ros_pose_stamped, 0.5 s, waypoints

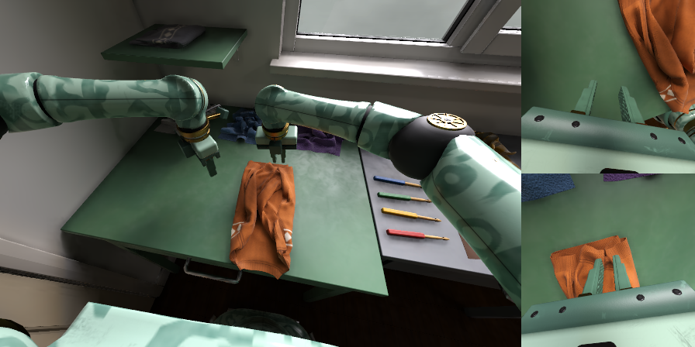R 589 7 830, 11 -13 -98, -1 -99 13, 17. L 496 203 866, 1 -1 -100, -71 -70 0, 37. Base. Head 8 52. Camera 184 11 1266, 61 8 -79, 14 -99 0
right_pose: {position: {x: 0.5890, y: 0.0070, z: 0.8297}, orientation: {x: 0.996, y: -0.002, z: 0.057, w: 0.067}}
right_gripper: {position: 0.0168}
left_pose: {position: {x: 0.4955, y: 0.2031, z: 0.8661}, orientation: {x: 0.923, y: -0.385, z: 0.004, w: 0.003}}
left_gripper: {position: 0.0373}
base: {forward: 0.0000, left: 0.0000, turn_left: 0.000}
head: {pan: 0.138, tilt: 0.909}

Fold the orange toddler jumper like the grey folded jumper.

right_pose: {position: {x: 0.5887, y: 0.0072, z: 0.8297}, orientation: {x: 0.996, y: -0.002, z: 0.057, w: 0.067}}
left_pose: {position: {x: 0.4953, y: 0.2032, z: 0.8662}, orientation: {x: 0.923, y: -0.385, z: 0.004, w: 0.003}}
base: {forward: -0.0425, left: 0.0187, turn_left: 0.000}
head: {pan: 0.139, tilt: 0.907}
